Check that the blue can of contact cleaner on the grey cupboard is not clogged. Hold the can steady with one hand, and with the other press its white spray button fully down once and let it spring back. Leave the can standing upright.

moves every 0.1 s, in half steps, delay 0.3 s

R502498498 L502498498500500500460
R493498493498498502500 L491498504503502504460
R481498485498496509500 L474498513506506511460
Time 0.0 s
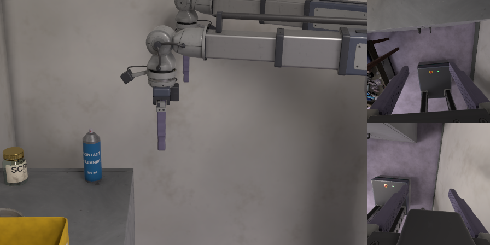C521 R507637703500600500497500600080e529575691 L491637570500600500497500600080e516575565

R467496474496494513500 L452496525510512521500
R455494464497492517500 L437492534515518528500
R445492457496490521500 L428486542516520532460
R443490454494488523500 L427482544518522531460
R445488453494488523500 L429476548518522533460
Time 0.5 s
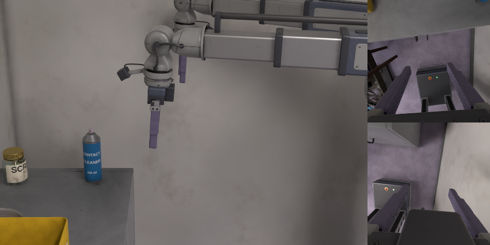C521 R502637700494600498494502600080e528575690 L485637574491599505503495600067e515575566

R447488455494490521500 L433472547518520533460
R447486453494490521500 L438466548518520533460
R448482451494490521500 L440462550518520533500
R448480451494490523500 L444458551518520533500
R450478450494488523500 L447454553518520533500
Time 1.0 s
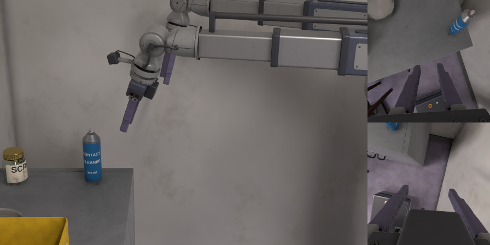C521 R488635689476597492484505599080e526575684 L467632585467592523524485596028e512575566

R451478452494488523500 L452450549518520533500
R452476452494490521500 L456446551518520533500
R452474450494490521500 L462444550518520533500
R454474448494490521500 L466440549518522533500
R456470447494488523500 L470436548518522533500
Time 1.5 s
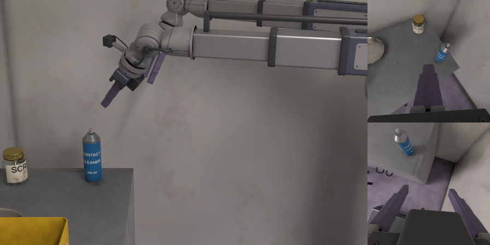C521 R475631677460590484474505596080e524574678 L453622598450575543545481587000e509574567

R458470449494490523500 L476436547518520533500
R460468448494490523500 L482434546518520533500
R460466448494490521500 L488430545518520533500
R462466448494488523500 L492430542518520533500
R462464446494488523500 L497428541518522533500
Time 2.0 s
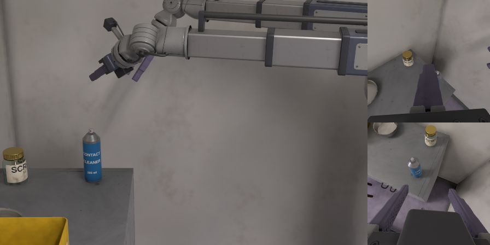C521 R463625664446580475464505593080e521575672 L445607611441552562565484574000e506575567

R466464447494490521500 L501430536518520531500
R471464452495492519500 L506432531516518530500
R479468461495492515500 L507444525513516524500
R484474470496494513500 L508456519510512519500
R490482481498496509500 L506470511506508511500
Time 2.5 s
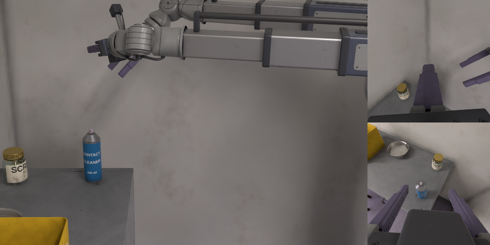C521 R454617651434567466455502589080e519575666 L443591621443526578579494560000e504575568

hold
hold
hold
hold
hold
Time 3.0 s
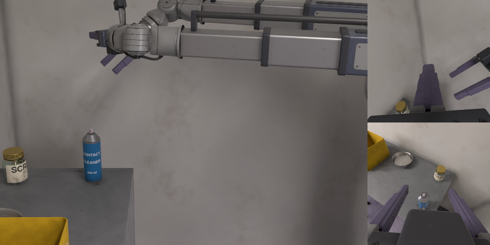C521 R451613646431562462452500588080e518574663 L444584625446515583584500554000e502574568

L504496497
hold
L504496497500500500500
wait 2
L502498500
R504502497 L502502500
R504510497e502514500 L502510500e500514500
R502522498e500524500 L502520500e500524500
R500530500e498534500 L502530500e500534500
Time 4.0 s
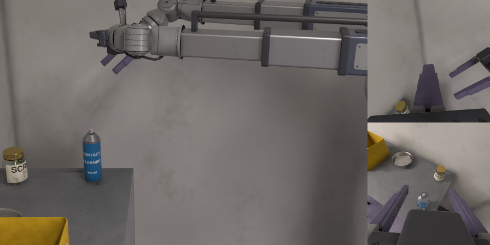C521 R451613646431562462452500588080e518574663 L444584624446515583584500554000e503574568

R500540500e498540500 L502540500e500540500
R502548500e498546500 L502548498e500546500
R502556500e496548499 L502556498e500548500
R502556498e496548499 L502556498e498548500
R502554498e498548498 L502552500e500548500
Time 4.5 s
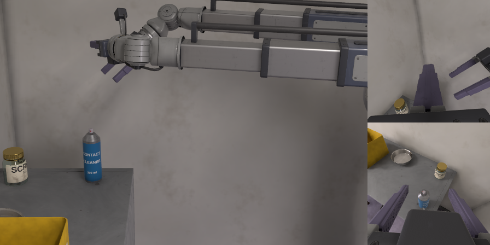C521 R451621646431562462452500588080e518581663 L444592624446515583584500554000e503581568

R502554498e498548498 L502552500e500548500
R502550500e500548500 L502550500e500548500
R502552500e498548500 L502552500e500548500
R502552500e500548500 L502552500e500548500
R502552500e498548500 L502550500e500548500
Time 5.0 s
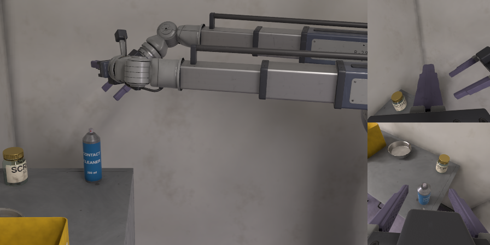C521 R451634646432563463452500588080e518593663 L444605624447516583584500554000e502593568

R502552500e500548500 L502550498e500548500
R502552500e500548500 L504550497e500548498
R502552498e500548500 L504550497e500548498
R502552498e500548500 L502550500e500548500
R502550498e500548500 L500550500e498548500
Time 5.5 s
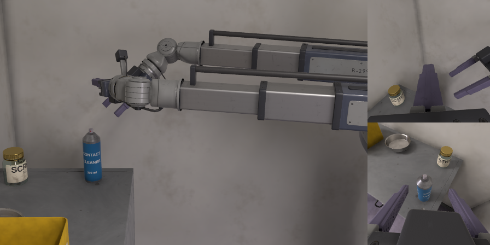C521 R451647646432563463452500588080e518606663 L444618624447517583584500554000e502606568

R502550500e500548500 L502548500e498548500
R502552500e500548500 L502550498e500548500
R502552500e498548500 L502552498e500548500
R502552500e498548500 L502550498e498548500
R502550500e500548500 L502548500e500548500
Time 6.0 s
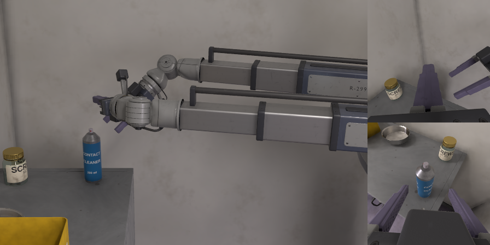C521 R451659646432563463452500588080e518618662 L444630624447516583584500554000e502618568

R502550500e500548500 L502548500e500548500
R502552500e498548500 L502550500e498548500
R502550498e498548500 L502550500e500548500
R502546498e500548500 L502544500e500548500
R500538498e504548501 L502536500e500548498
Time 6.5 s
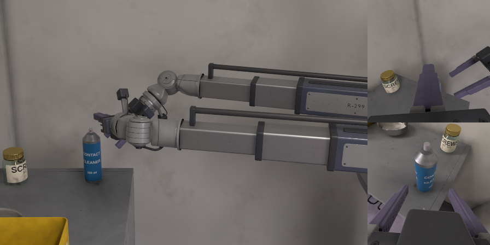C521 R451672646432563463452500588080e518631663 L444643624447516583584500554000e503631568

R500528500e503536504 L502526498e500536498
R502516500e500522502 L502516498e500522498
hold
hold
hold
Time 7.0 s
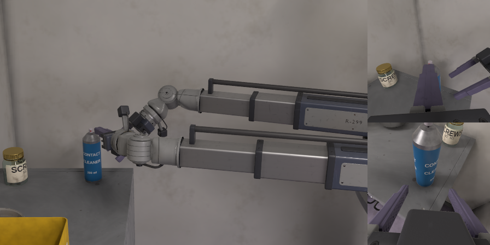C521 R451682646431561462452500588080e518643663 L444653624446515583584500554000e503643568

R488498490 L496496509
R474498480 L491494518502500502500
R458498469 L483492530
R448498461 L480492536502500502500
R443498456 L477490541502500502500
R443498458 L479490539504500501500
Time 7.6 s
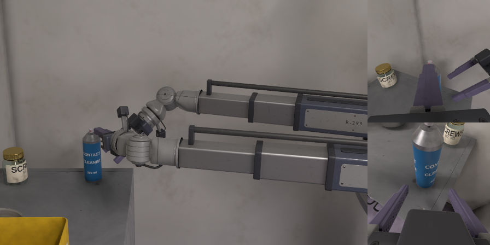C521 R448682644431562462452500588080e516643661 L443653626446514583584500554000e502643569

R455496466 L483490532
R471496477 L492492522502500502500
R488496488 L498494509
L500496502
hold
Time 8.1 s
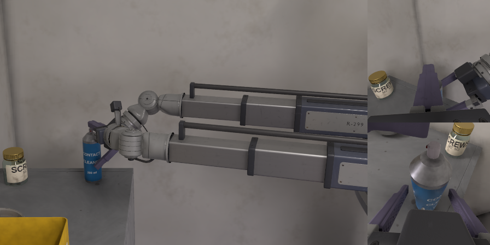C521 R435682635431562462452500588080e503643654 L438651635446512584584500554000e496643577

R502498500500500500460
R502498500500500500460
R502498500500500500460
R502496500
hold
R502496500500500502460
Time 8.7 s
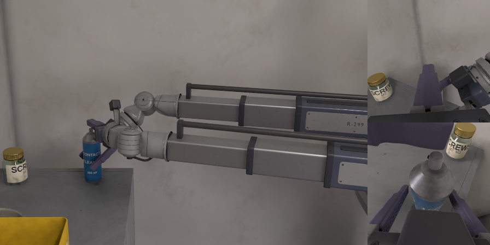C521 R433682633431562462452500588080e501643652 L437651637446511584584500554000e495643578

R502498500500500500460
R502498498500500500460
R502498498500500500490
R502498498500500500490
R502498500500500500490
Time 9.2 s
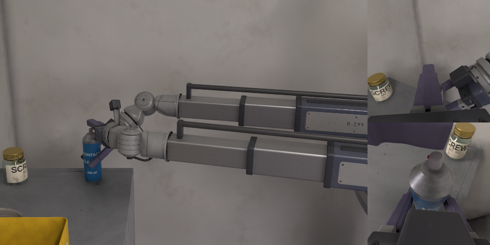C521 R433682633431562462452500588051e501643653 L437651637446511584584500554000e495643578

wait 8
L502504500498500498500
L502510500495500497500
L502514500493500497500
L502512500493500497500
L502512500495500497500
L502512500495500497500
L502512500495500497500
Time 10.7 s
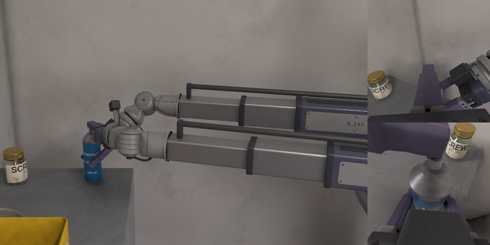C521 R433682633431562462452500588050e501643652 L437653637447515583584500554000e495643579

L500510500495500497500
L500510500
hold
hold
L500496500500500502500
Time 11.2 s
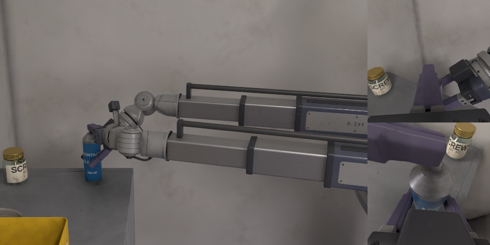C521 R433682633431562462452500588050e501643653 L437655637447518583584499554000e495643579

L502482500505500507500
L502474498510500508500
R502498500500500500530 L503472495511500506500
L506476489509500504500
L511480482507500505500
L517486472505500503500
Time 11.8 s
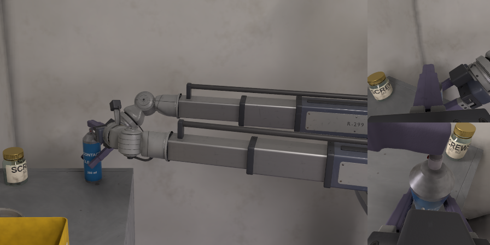C521 R433682633431562462452500588050e501643653 L438651637446512583584500554000e496643579

L524488465
R502496498 L529492458502500502500
R504496499 L530494456
R516496507 L530496454
R532496517 L529498456
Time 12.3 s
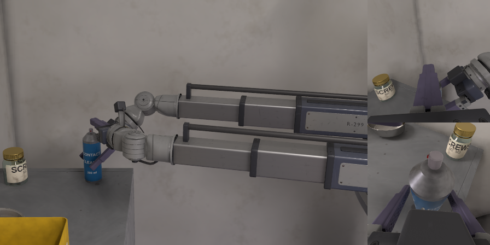C521 R433682633431562462452500588079e501643653 L441648631446506584584500554000e499643574

R552498527 L525498461
R565498533 L524498465
R572496536 L521498470
R572496536 L520498474
R567498534 L514498477
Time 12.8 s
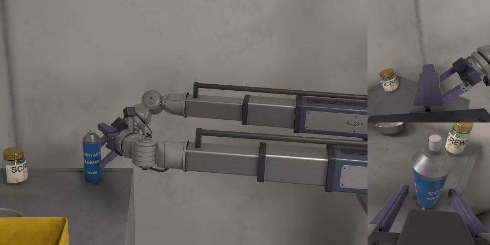C521 R440682637431562462452500588080e507643655 L448648620446506584584500554000e506643564

R559498532 L511498482
R545498522 L508498488
R534498518 L507498493
R520498509 L505498495
hold
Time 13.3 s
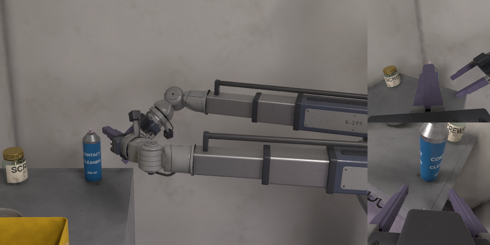C521 R456682646431562462452500588080e523643662 L451648615446506584584500554000e510643559

hold
hold
hold
hold
hold
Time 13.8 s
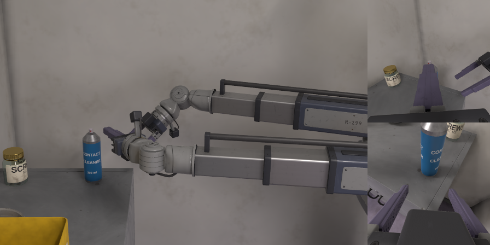C521 R460682648431562462452500588080e527643664 L452648614446506584584500554000e511643558

hold
hold
hold
hold
hold
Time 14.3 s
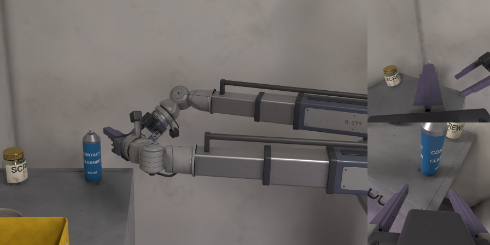C521 R460682648431562462452500588080e527643664 L452648614446506584584500554000e511643558

done
